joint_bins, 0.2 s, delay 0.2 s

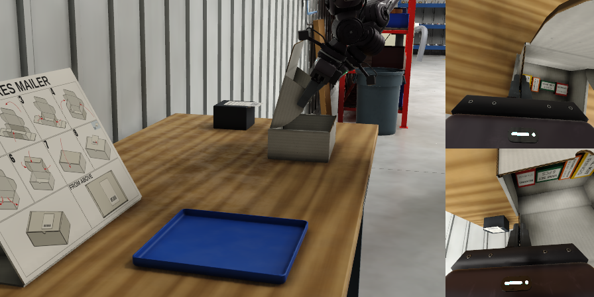R joints 81 37 -115 107 -32 -56 -41, 550 -110 149, 72 1 -69, 1 100 2, 2. L joints 82 28 -105 99 -65 -39 168, 534 97 151, 48 7 -87, 19 -98 3, 2. Torso joints 839. Base. Camera 220 1622 400, 32 -92 -23, -94 -33 0

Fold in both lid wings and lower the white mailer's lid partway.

136 108 91 124 180 113 118 0 118 131 124 133 148 101 116 1 127 128 128 128
